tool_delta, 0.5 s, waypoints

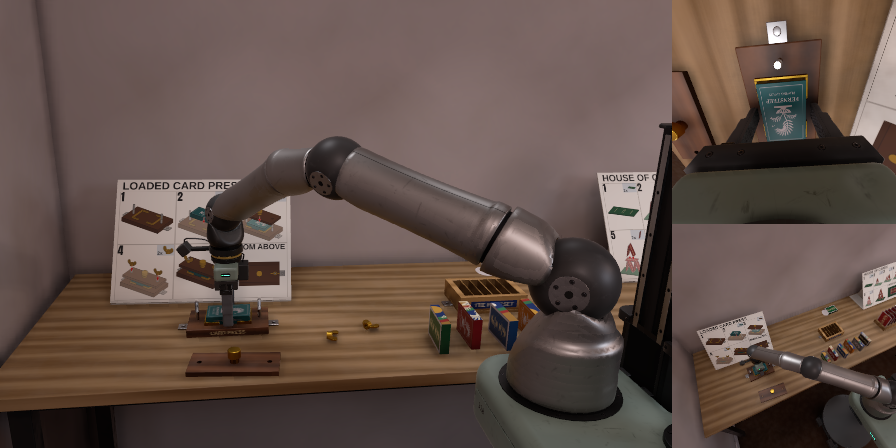R -223 542 1148, 0 100 0, -13 0 99, 73. Base. Camera 1334, 0 28 96, 100 -1 0

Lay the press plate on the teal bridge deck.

R498473456500500501500 B500500500
